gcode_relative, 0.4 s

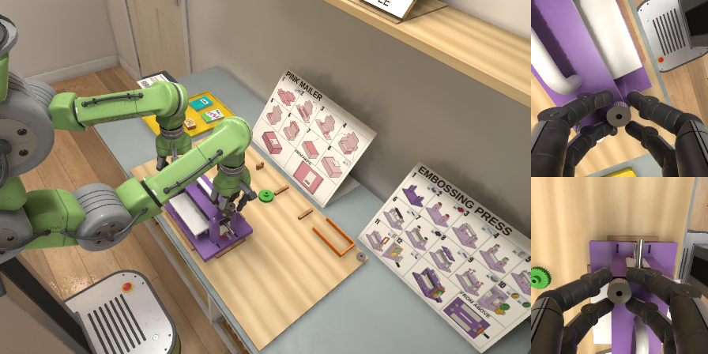R 444 -195 154, 0 0 -100, -100 -4 0, 13, tips 18 -14 146, 18 15 146, -18 14 147, -18 -14 146. L 390 -5 154, -1 1 -100, -89 45 1, 13, tips 19 14 146, 18 -14 147, -18 -14 146, -18 15 147. Base. Camera 117 -642 895, 47 48 -74, 77 -63 9

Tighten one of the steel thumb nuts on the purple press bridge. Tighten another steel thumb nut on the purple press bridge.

T1 G91 G1 X0.3 Y-0.4 Z-0.1 A-0.1 B0.0 C45.8 S13.3
T2 G91 G1 X-0.1 Y0.4 Z-0.1 A0.0 B-0.2 C46.6 S13.0
